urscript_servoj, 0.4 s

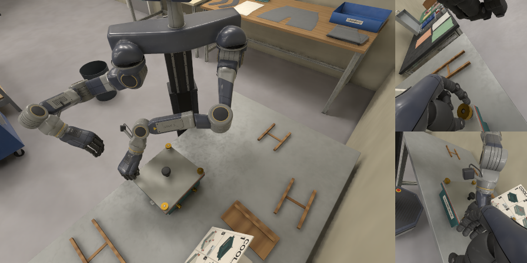R joints 107 70 -69 95 109 -109 -80, 266 -435 242, 0 -1 -100, 26 97 -1, 40, tips 15 19 124, 21 74 126, 4 74 125, -13 75 122, -28 76 109. L joints -29 72 -85 65 43 -61 52, 358 -310 129, 0 0 -100, -63 77 0, 6, tips 1 -31 124, 27 -59 126, 7 -44 69, -10 -42 62, -21 -41 56. Torso joints 674. Base. Camera 855 -88 916, -64 10 -76, 22 97 -5
servoj([1.8625, 1.2209, -1.2043, 1.6606, 1.9111, -1.9068, -1.3940]) # right
rq_move(149) # right
set_thumb([0.015, 0.019, 0.124]) # right
set_index([0.021, 0.074, 0.126]) # right
set_middle([0.004, 0.074, 0.125]) # right
set_ring([-0.013, 0.075, 0.122]) # right
set_little([-0.028, 0.076, 0.109]) # right
servoj([-0.5142, 1.2496, -1.4827, 1.1352, 0.7467, -1.0654, 0.9055]) # left
rq_move(240) # left
set_thumb([0.001, -0.031, 0.124]) # left
set_index([0.027, -0.059, 0.126]) # left
set_middle([0.007, -0.044, 0.069]) # left
set_ring([-0.010, -0.042, 0.062]) # left
set_little([-0.021, -0.041, 0.056]) # left
set_torso([0.674])
set_base([0.000, 0.000, 0.0000])

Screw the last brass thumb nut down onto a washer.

set_middle([0.004, 0.073, 0.125]) # right
set_little([-0.028, 0.077, 0.109]) # right
servoj([-0.5141, 1.2495, -1.4828, 1.1351, 0.7469, -1.0647, 0.9044]) # left
rq_move(228) # left
set_thumb([-0.001, -0.027, 0.124]) # left
set_index([0.030, -0.064, 0.126]) # left
set_middle([0.007, -0.044, 0.070]) # left
set_ring([-0.010, -0.041, 0.061]) # left
set_little([-0.021, -0.041, 0.057]) # left
set_base([0.000, 0.000, -0.0001])
